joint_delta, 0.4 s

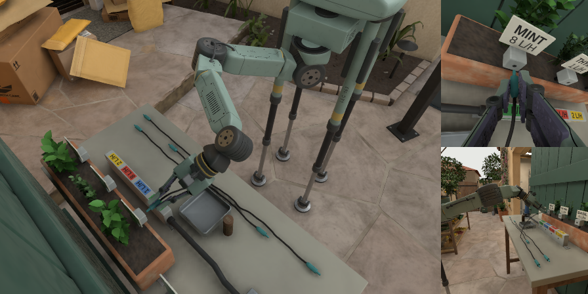R joints 43 107 -87 96 -126 87 49, 910 -42 995, 68 -43 -59, -11 -86 50, 11. Torso joints 597. Base. Camera 1126 325 1709, -49 -38 -78, -61 79 0

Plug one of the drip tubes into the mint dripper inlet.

R481497489462493490487489 B500500500
